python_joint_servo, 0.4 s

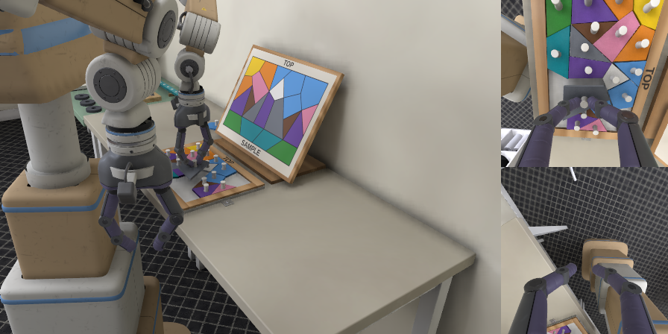R joints 98 60 -123 136 -68 -16 -18, 237 -343 155, 0 0 -100, -100 0 0, 23, tips 0 -20 146, 0 20 146. L joints 74 8 -111 98 -69 -19 36, 284 111 61, 0 1 -100, 80 60 1, 7, tips 0 12 146, 0 -12 146. Torso joints 638. Base. Camera 343 -848 528, 7 89 -45, 100 -7 2
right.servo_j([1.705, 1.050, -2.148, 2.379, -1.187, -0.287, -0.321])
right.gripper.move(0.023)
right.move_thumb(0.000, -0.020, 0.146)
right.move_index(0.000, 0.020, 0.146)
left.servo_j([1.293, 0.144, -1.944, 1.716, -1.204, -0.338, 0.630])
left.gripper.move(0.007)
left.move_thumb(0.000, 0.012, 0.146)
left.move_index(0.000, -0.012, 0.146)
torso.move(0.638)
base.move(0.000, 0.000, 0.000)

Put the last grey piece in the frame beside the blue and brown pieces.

right.servo_j([1.705, 1.051, -2.149, 2.377, -1.186, -0.287, -0.324])
left.servo_j([1.280, 0.143, -1.952, 1.697, -1.189, -0.347, 0.609])
left.gripper.move(0.000)
left.move_thumb(0.000, 0.008, 0.144)
left.move_index(0.000, -0.007, 0.145)
